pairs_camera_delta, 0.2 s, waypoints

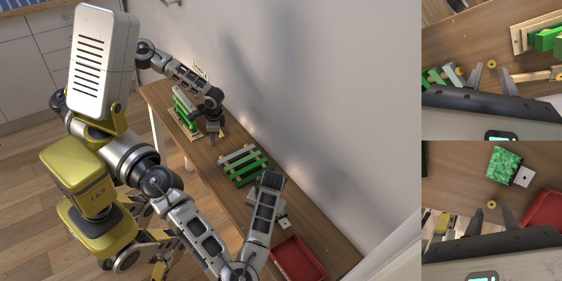R 163 253 1010, -3 65 76, 88 37 -29, 38. L 5 -12 1234, -2 65 76, -3 -76 65, 38. Base. Camera 973, 2 -65 -76

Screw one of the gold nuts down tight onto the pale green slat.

R: position x=-1 y=-1 z=+0 | L: position x=+0 y=+0 z=+0 | base forward=+0 left=+0 turn_left=+0.0
